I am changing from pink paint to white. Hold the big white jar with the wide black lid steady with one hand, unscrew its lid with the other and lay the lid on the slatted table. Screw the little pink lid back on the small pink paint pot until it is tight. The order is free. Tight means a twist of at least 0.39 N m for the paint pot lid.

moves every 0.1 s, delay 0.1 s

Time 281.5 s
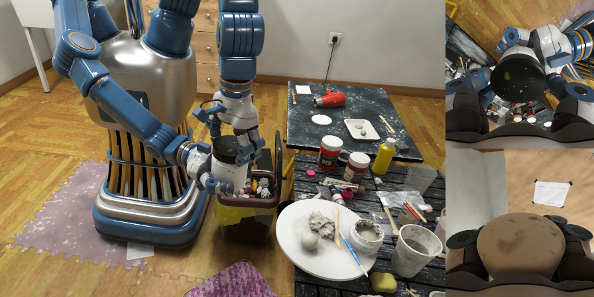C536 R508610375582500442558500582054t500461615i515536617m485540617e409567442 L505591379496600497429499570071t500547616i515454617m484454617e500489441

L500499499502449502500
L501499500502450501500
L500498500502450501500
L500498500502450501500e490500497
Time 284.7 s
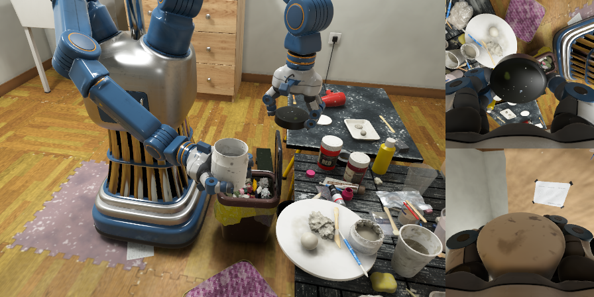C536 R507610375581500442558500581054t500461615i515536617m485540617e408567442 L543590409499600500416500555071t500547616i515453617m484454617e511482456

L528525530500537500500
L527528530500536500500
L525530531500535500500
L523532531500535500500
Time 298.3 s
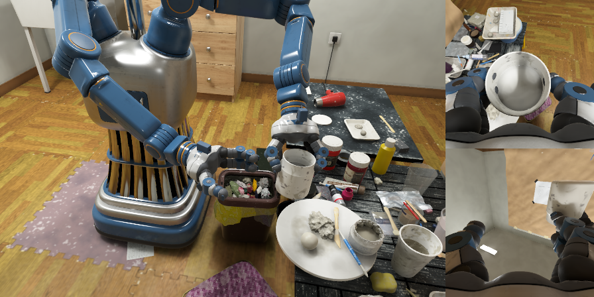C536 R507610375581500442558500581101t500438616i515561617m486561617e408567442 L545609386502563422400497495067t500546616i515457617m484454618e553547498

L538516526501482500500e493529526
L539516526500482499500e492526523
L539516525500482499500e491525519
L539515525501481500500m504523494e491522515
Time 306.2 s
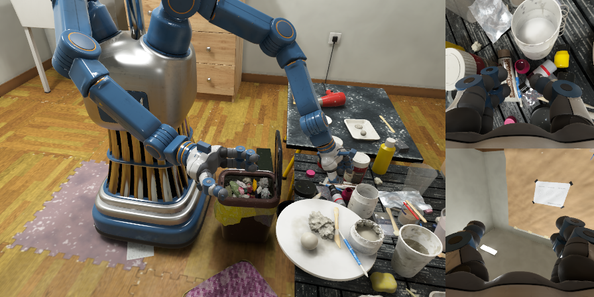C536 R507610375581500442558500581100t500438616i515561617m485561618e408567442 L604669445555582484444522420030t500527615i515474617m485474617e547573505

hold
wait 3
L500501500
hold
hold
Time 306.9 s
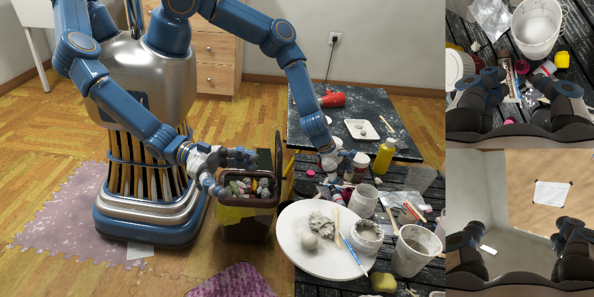C536 R507610375581500442558500581100t500438616i515561617m485561618e408567442 L604669445555582484444522420033t500529616i515473617m485473617e547574505

hold
L502503500500500499500t500498500i500501500m500501500
L504506499t500496499i500502499m500503499
L507512497499500498500t500499500i500501500m500501500
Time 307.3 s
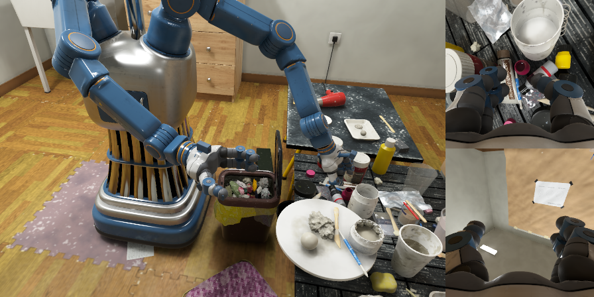C536 R507610375581500442558500581100t500438616i515561617m485561618e408567442 L604671445556582484444522420032t500528616i515473617m485473617e546575505

L510516497498500497500
L511518497499500497500
L512517496
L511515496500500499500
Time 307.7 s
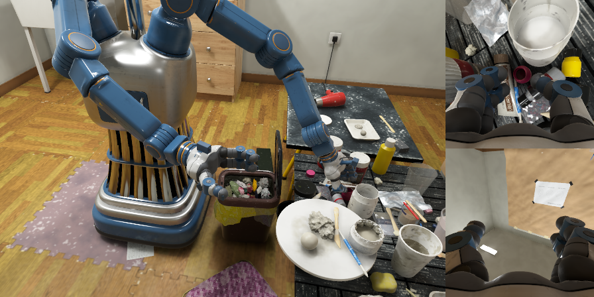C536 R507610375581500442558500581100t500438616i515561617m485561618e408567442 L609678443558579483445523420031t500527616i515474617m485474617e543581499

L509512498
L507509499
L505506499
L503504499
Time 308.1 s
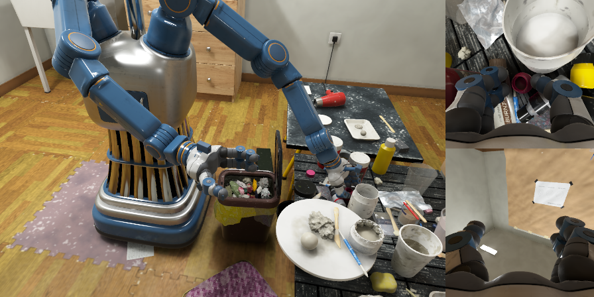C536 R507610375581500442558500581100t500438616i515561617m485561618e408567442 L613683442559579483445523420031t500527616i515474617m485474617e540586490

L502502499
hold
hold
L500500500
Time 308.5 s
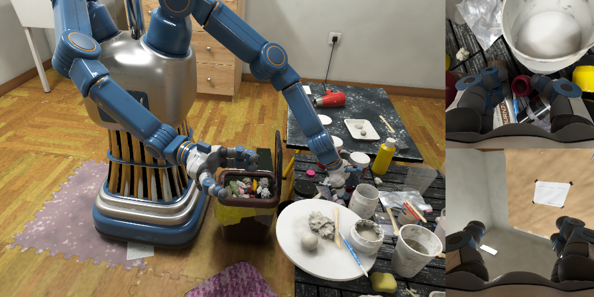C536 R507610375581500442558500581100t500438616i515561617m485561618e408567442 L613684442559579483445523420031t500527616i515474617m485474617e538587487

Lt500495500i500505500m500505500
Li500510500
Lt500495500i500504500m500505500
Lt500495500i500505500m500505500
Lt500495500i500504500m500505500
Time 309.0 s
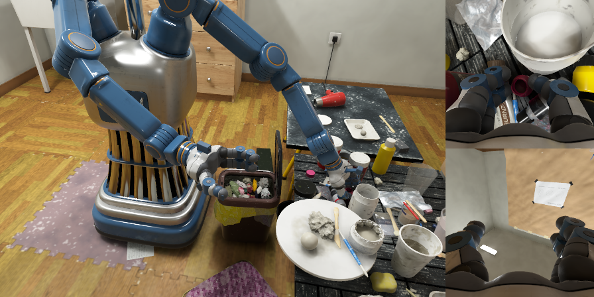C536 R507610375581500442558500581100t500438616i515561617m485561618e408567442 L613684442559579483445523420022t500523616i515479617m485478617e538587487

Lt500496499i500503499m500503499
Lt500490494i500508495m500509495
Lt500485490i500512493m500514492
L500498500t500488492i500509495m501511494
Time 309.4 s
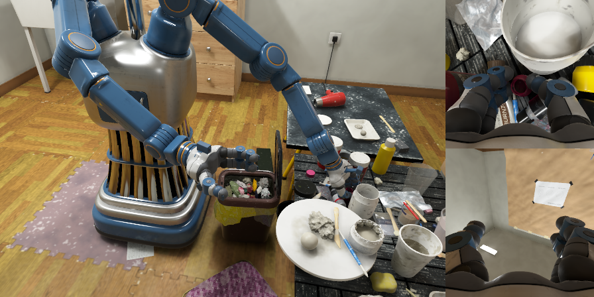C536 R507610375581500442558500581100t500438616i515561617m485561618e408567442 L613684442559579483445523420015t500520616i515483616m484480617e538587487

L499495500m503512494
L498489501t500489494e507493516
L497483502i500501500m505511494
L497479502
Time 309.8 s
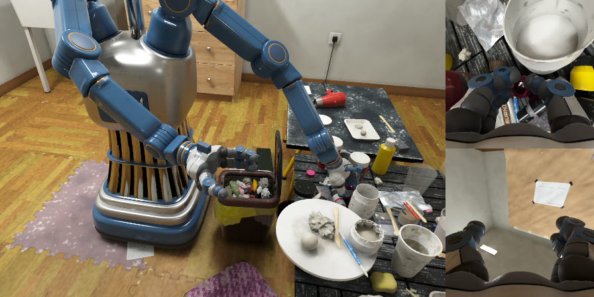C536 R507610375581500442558500581100t500438616i515561617m485561618e408567442 L613681442559579483445523420009t500518614i515492612m482481617e540586490

L497479501
L497484500t500490494m506511495
L498490500t500491495i500499501
L499495501
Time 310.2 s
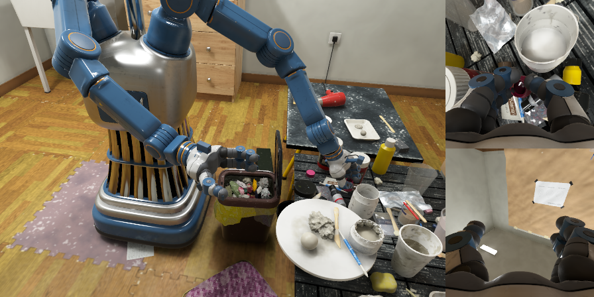C536 R507610375581500442558500581100t500438616i515561617m485561618e408567442 L612673443559579483445523420009t500518615i515492612m482480616e544579498

Lm505511495
L500499500t500492495
hold
Lt500492496i500499501
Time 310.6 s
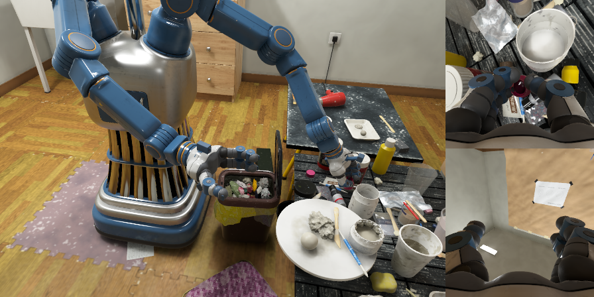C536 R507610375581500442558500581100t500438616i515561617m485561618e408567442 L611672443559579483445523420009t500518615i515491613m483480617e545578499

L499496500
L496489501m505510496
L492478502
L487466502t499493496e508477525
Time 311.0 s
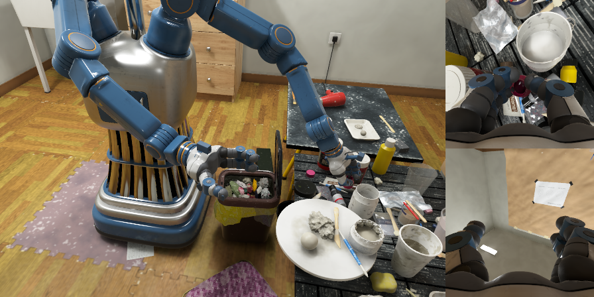C536 R507610375581500442558500581100t500438616i515561617m485561618e408567442 L611669443559579483445523420010t500518615i515491613m483480617e546576501

R498499500501500498500t500505500i500494500m500495500 L482460498500504500500i500499500
R495497501503500495500t500511500i500488500m500490500 L477463493500508500500t499494497i500499501
R490493501505500490500t500511500i500488500m500489500 L473468486500512500500t499494497i500498501
R485489501508500484500t500511500i500488500m500489500e486500497 L469473481500516500500m504510495
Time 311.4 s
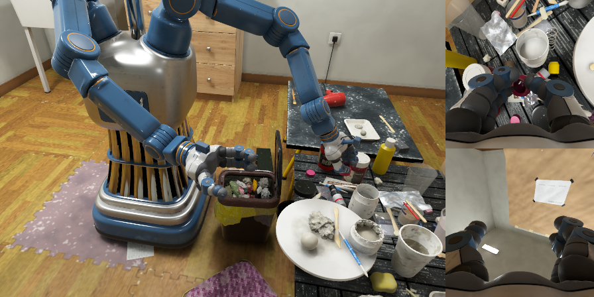C536 R506609376581498442558496581092t500442616i515556617m485557618e407567441 L603654442558579479441524423010t500518615i515490614m484479618e549564511

R481487501511499480500t500511500i500488500m500489500e485499496 L467477478500518500500t499495497
R478485501512498478500t500511500i500488500m500489500 L467478477500519501500t499495497
R477485501512498477500t500511500i500495500m500489500 L467477477500519501500t499495497m504509496e503480502
R477485502511497477500t500505500i500495500m500495500 L467477478500519500500e503480498
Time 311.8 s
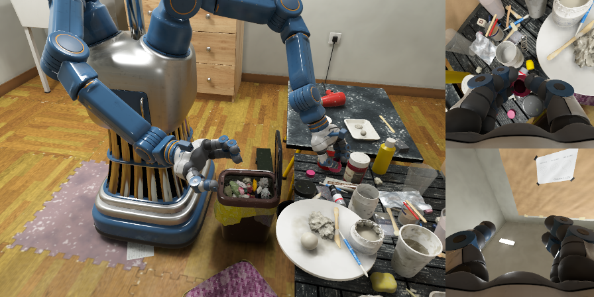C536 R498604376580484442552468579066t500455616i515543617m485545618e400568440 L589643433551579465423523441011t500518615i515489614m485480617e551554513

R478486502511495477500t500504500i500496500m500495500 L467478477500519500500e503478496
R478485501511494477500t500504499i500495500m500497499 L467477477500519500500t499493497i500501500m504510496
R478485501510494477500t500502500i500498500 L468477477500518500500
R477485502510493477500t500504499i500497499m500496499 L468477477500518501500
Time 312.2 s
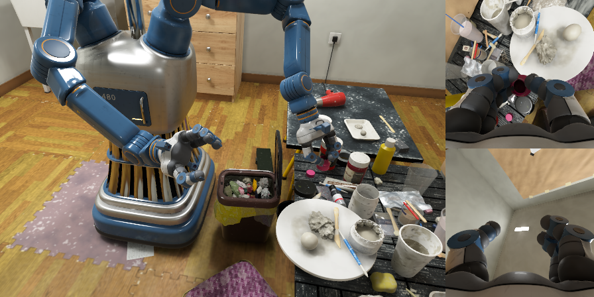C536 R488597377575467442531440574054t500461616i515538617m485538618e393571440 L574633423539579452409524466012t500518615i515489614m485480618e553545512

R477485501510491477500t500499500i500499500m500499500 L467477477500519501500
R478484501509490478500t500499500i500500501 L467477478500519500500t499494497m504509495
R478485501508490478500t500499500i500501500e495500499 L467477477500519500500t499495498i500499501m504509496
R477485501508489478500e496500499 L467477477500519500500t499496498i500498501m504508496
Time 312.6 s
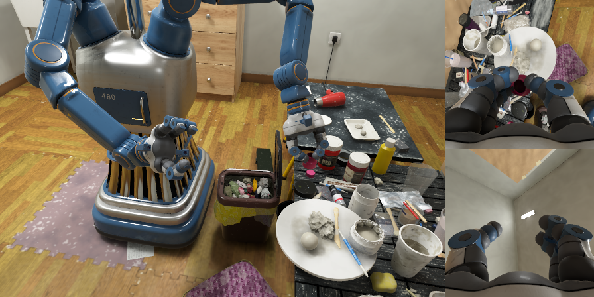C536 R479591377567451445498425566051t500462616i515536617m485536617e388573440 L559623413524579443403524493011t500518615i515489614m485480618e553532505

R478485501508488478500 L467476477500518501500t499496498
R478485501508487478500 L466475478500518501500t499496498
R478486502507486479500 L465475479500518501500t499496498i500499500m503507497
R477485501506486479500 L464474481500518501500t499496498i500499500
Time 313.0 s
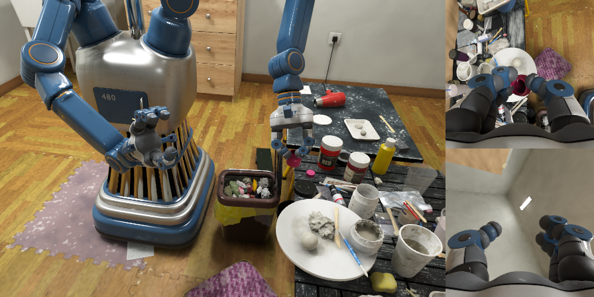C536 R469584378558436450461424552052t500462616i515537617m485536617e386573440 L544612403506579439405523520012t500519616i515488615m485480618e550518494

R477484501505485479500 L462472482501518501500t499496498
R478485502504484480500 L461471483501518501500
R478485501504484480500 L461469483501518502500
R478485501503483481500 L460468485502517502500m503508496
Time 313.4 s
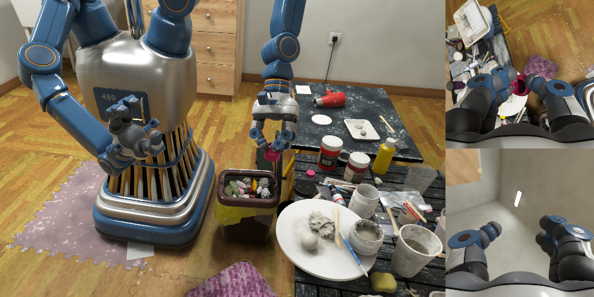C536 R459578379546423456429438534052t500462616i515537617m485536617e383575441 L527601395489580440414522546013t500519616i515487615m485480618e540500479

R477485502502482481500 L459465486502516502500
R477485502502482481500 L456465487502517503500
R479485502501481482500 L455464488502517503500t499495498i500501500
R478485501500481483500 L454464490502516503500m503508496
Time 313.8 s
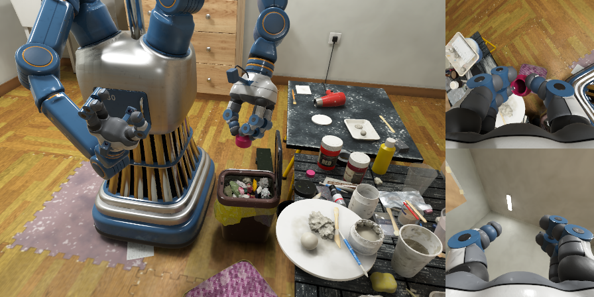C536 R449571379533413464408461510052t500462616i515537617m485536617e382575441 L509586389471580448428518567013t500519616i515487615m485480618e521482467

R477484501499480483500 L453462490502516503500t499495497
R478484501498480483500 L453462490503516503500t499495497
R480486501498481485500 L452462491503516503500
R482488501498483487500e498502501 L452462491503516504500
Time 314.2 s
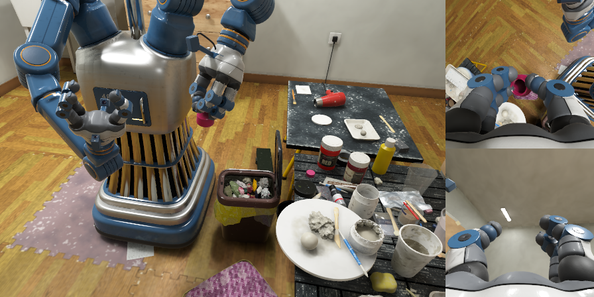C536 R439565380519406473403486481052t500462616i515537617m485536617e382575441 L489569385456580460446512583012t500519616i515488615m485480618e509475465

R485490501498487490500e497504502 L452461491502516504500
R491494501498491494500 L453461491502516503500t499494498m502509496
R496497501499495497500 L452462491502516503500
R499498501 L452464491503516504500i500501499
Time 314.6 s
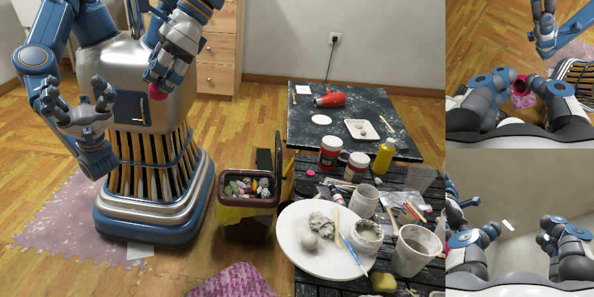C536 R432561380510403479408499461052t500462616i515537617m485536617e381576441 L468552381445579475467506594012t500519616i515488615m485480618e503473463

L454471492502514504500i500500499
R500500500 L455482493501511503500t499496498m503508497
L459493495500508502500i500499501
L463501496500506501500t499497498i500498501m504507496
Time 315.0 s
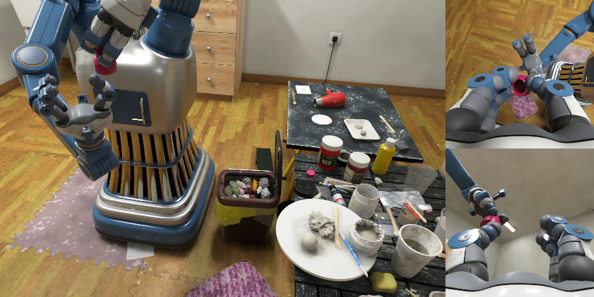C536 R432560380509403479408500460052t500462616i515537617m485536617e381576441 L447540378437577490487502599012t500519616i515488614m485480618e498475455

L471504497499504501500
L481504498499502501500
L490502500m503507497
Lt499494497i500502499m502509496
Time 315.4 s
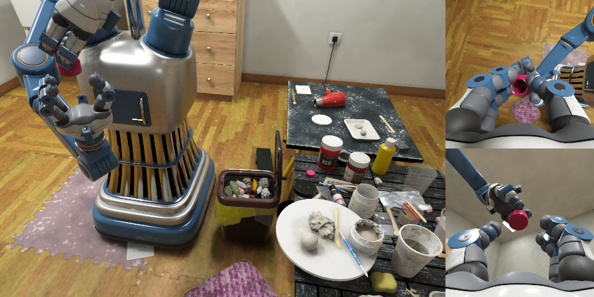C536 R432560380509403479408500460052t500462616i515537617m485536617e381576441 L434541376436576494494502600013t500520616i515487615m485480617e494478450

Lt499493497
hold
hold
hold
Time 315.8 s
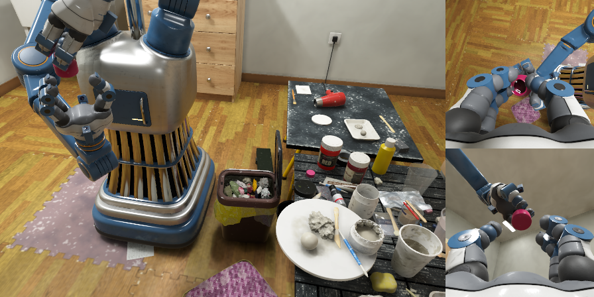C536 R432560380509403479408500460052t500462616i515537617m485536617e381576441 L433541376436576494494503600012t500519616i515488615m485480617e493478449

hold
hold
Lt499495497
Li500499500m504508496
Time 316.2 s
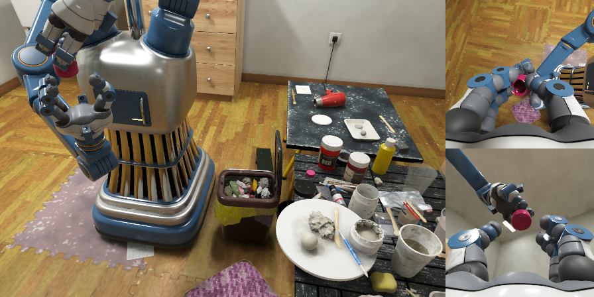C536 R432560380509403479408500460052t500462616i515537617m485536617e381576441 L433541376436576494494503600011t500519616i515488615m484480618e493478449

Lt499496498
Lt499495498m504509496
Lt499494497i500501500
Lm503510495
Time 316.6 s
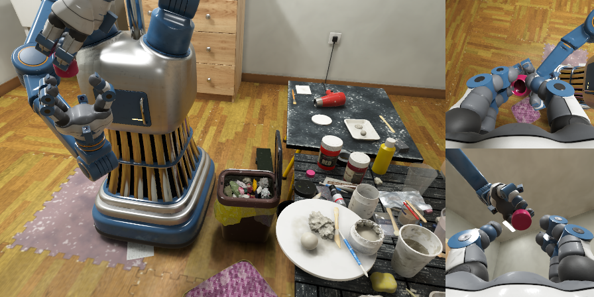C536 R432560380509403479408500460052t500462616i515537617m485536617e381576441 L433541376436576494494503600012t500519616i515488614m485480618e493478449

hold
hold
hold
hold
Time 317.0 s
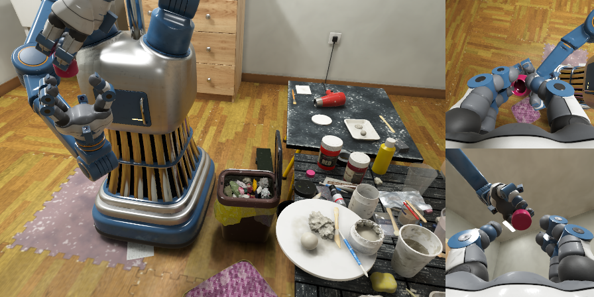C536 R432560380509403479408500460052t500462616i515537617m485536617e381576441 L433541376436576494494503600011t500519616i515489615m485480618e493478449

hold
Rt500503500i500497500m500497500 L499503501
Rt500504500 L499506503499501499500t499495498i500499501m503509496
Rt500502500i500499500m500498500 L499510504499501498500
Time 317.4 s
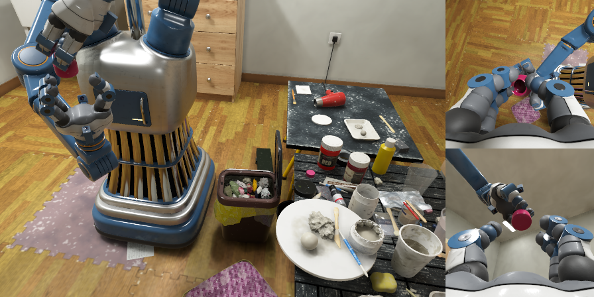C536 R432560380509403479408500460051t500463616i515536617m485536617e381576441 L433542377436576494494503600011t500519616i515489614m485480618e493478449

Rt500503500i500498500m500498500 L499512504499500498500
Rt500508498i500493499m500494499 L498513504
Rt500499500i500499500m500499500 L499512504t499495498m503508496
Rt500498500m500501500 L499509503t499496498i500499500
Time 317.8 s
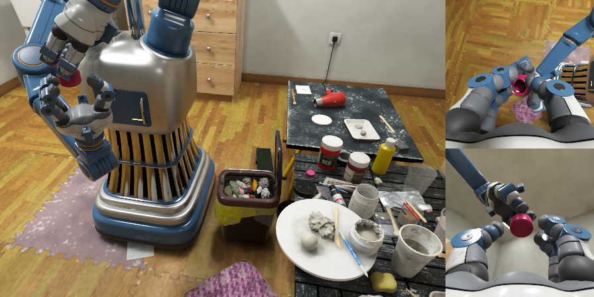C536 R432560380509403479408500460044t500467615i515533617m485533617e381576441 L432547378437578493495504600012t500519616i515488615m485480618e493478449

L500505501
L500502501m503507497
hold
hold
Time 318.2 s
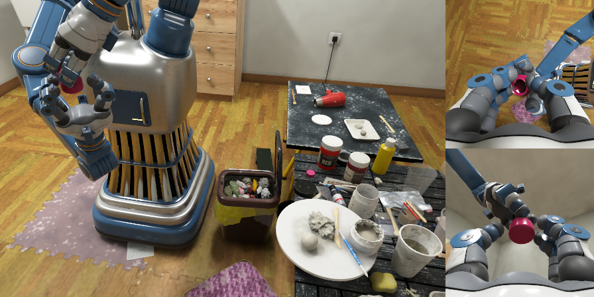C536 R432560380509403479408500460045t500466615i515533617m485533617e381576441 L432550379437578493495504600013t500519616i515488615m485480617e494478449

Rt500502500i500498500m500498500
Rt500504500i500496500m500496500
hold
Rt500504500i500496500m500496500
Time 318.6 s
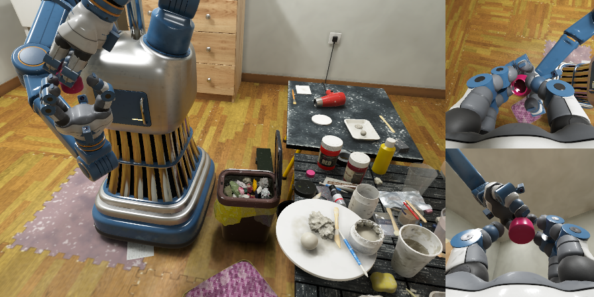C536 R432560380509403479408500460043t500467615i515532617m485532617e381576441 L432550379437578493495504600013t500519616i515487615m485480618e494478449

Rt500504500i500496500m500496500
Rt500504500i500496500m500496500
Rt500504500i500496500m500496500
Rt500504500i500496500m500496500
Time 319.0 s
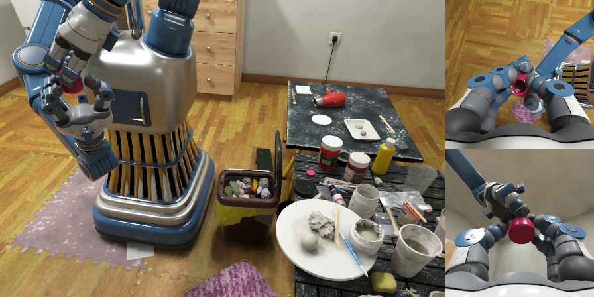C536 R432560380509403479408500460034t500471615i515528617m485528617e381576441 L432550379437578493495504600013t500519616i515487615m485480618e494478449

Rt500504500i500496500m500496500
Rt500502500i500500501m500496500
Rt500499500m500501500 Lm503508496
Rt500508496i500493497m500494497
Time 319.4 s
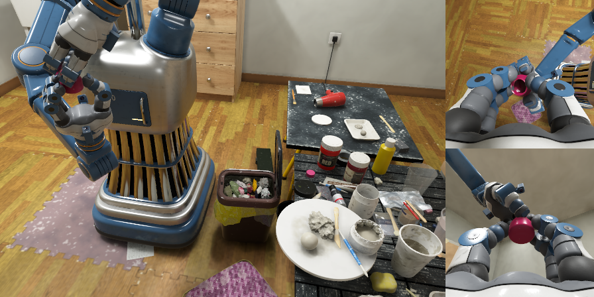C536 R432560380509403479408500460028t500474616i515526618m485525617e381576441 L432550379437578493495504600013t500519616i515487615m485480618e494478449

Rt500515492i500486493m500488494
Ri500487494
hold
Rt500514493i498489495m502487494
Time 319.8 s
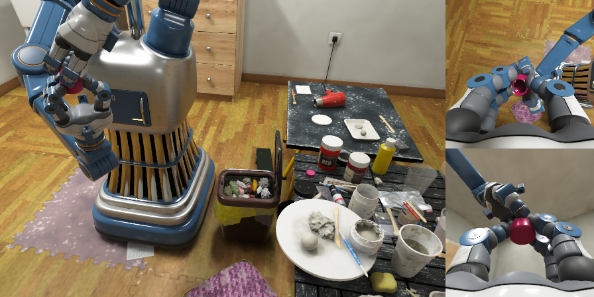C536 R432560380509403479408500460023t500477614i517522616m483524617e381575441 L432550379437578493495504600013t500519616i515487615m485481617e494479449

Rt500516491i498488494m502485493 Lt499495498
Rt500517490i498487493m502483492
Ri497487493
Rt500517490i497487493
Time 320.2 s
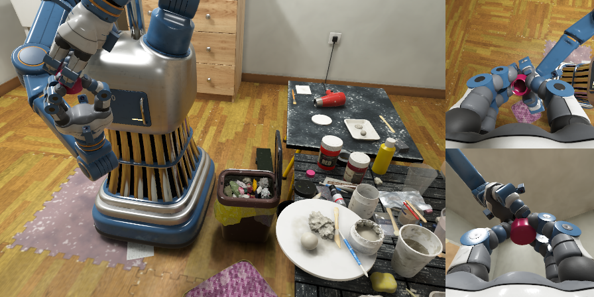C536 R432560380509403479408500460021t500478614i518520615m483524617e381575441 L432550379437578493495504600013t500519616i515487615m485481617e494479449

hold
hold
Lt499496498
Lm504507497
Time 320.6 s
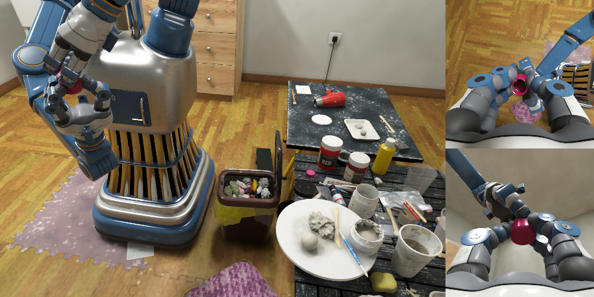C536 R432560380509403479408500460020t500479614i518520615m482524617e381575441 L432550379437578493495504600013t500519616i515487615m485481617e494478449

Lt500497498m502505498
Lt500499499m501502499
Lt500501500m500499500
Lt500501500i500498500
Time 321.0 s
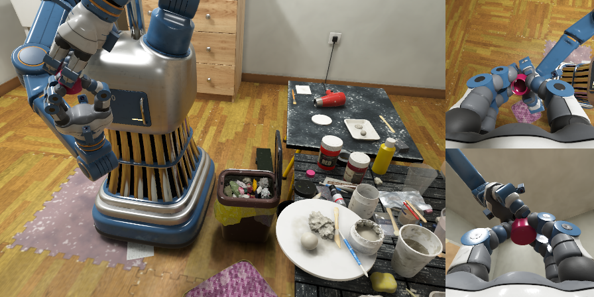C536 R432560380509403479408500460020t500479614i518520615m482524617e381575441 L432550379437578493495504600013t500520616i515487615m484480618e494478449

Lt500502500i500497500m501498499
Lt500503500i500496500m501498499
Lt500506500i500492501m501495500
Lt500508500i500489502m501491500
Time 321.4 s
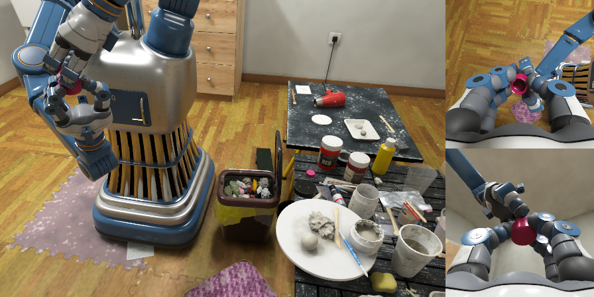C536 R432560380509403479408500460020t500479613i518520615m481524617e381576441 L432550379437578493495504600017t500521616i515485615m484478617e494478449

Li500490502m500493500
L500500500i500492501m500497500
Lm500501500
hold
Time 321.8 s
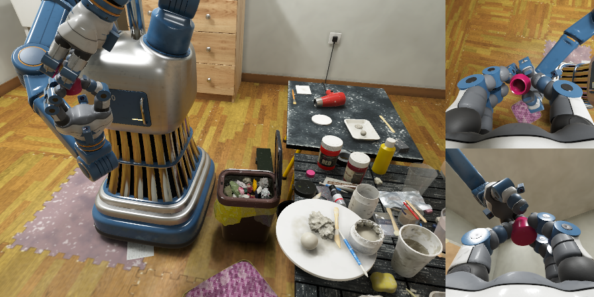C536 R432560380509403479408500460019t500480613i518519615m481524617e381576441 L432550379437578493495504600033t500529616i515475617m485471617e494478449

Lt500502500i500496501m500499500
L502497501t500506500i500493501m500494500
L505493501
L510488501499500500500
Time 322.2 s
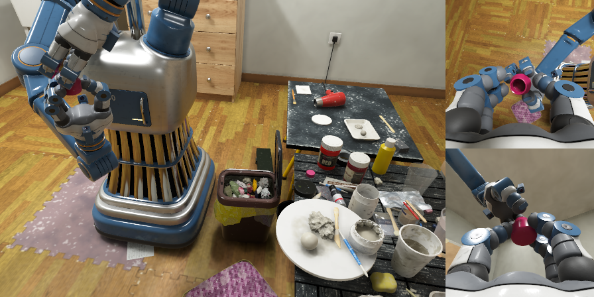C536 R432560380509403479408500460019t500480613i518519615m480524617e381576441 L432550379437578494495504600037t500531616i515471617m485471617e494478449

L513484502m500498500
L514482503
L513482502
L510487501
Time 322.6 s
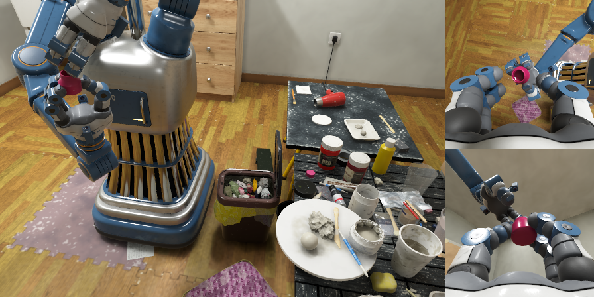C536 R432560380509403479408500460019t500480613i518519615m480524617e381576441 L438543379437578493495505600045t500535616i515467618m485467617e495476453

L507492501
L503496501
hold
hold
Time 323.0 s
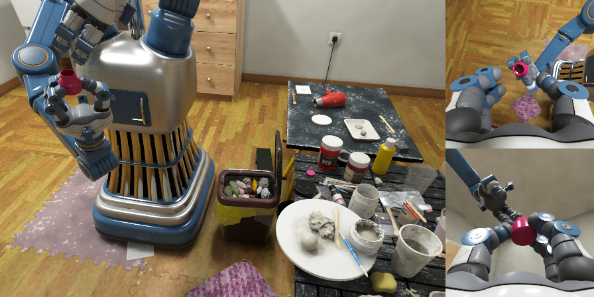C536 R432560380509403479408500460019t500480613i518519615m480524617e381576441 L441539380437578493495505600046t500535616i515467618m485467617e496475455

hold
hold
hold
hold
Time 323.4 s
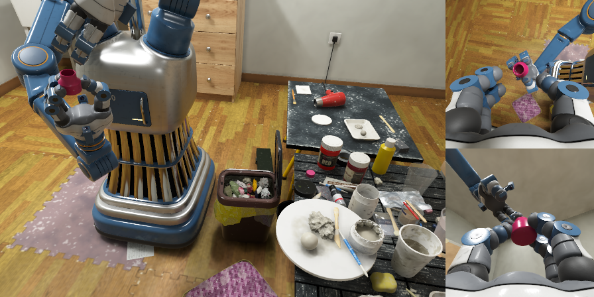C536 R432560380509403479408500460019t500480613i518519615m480524617e381576441 L441539380437578493495505600046t500535616i515467618m485467617e496475455

hold
hold
hold
hold
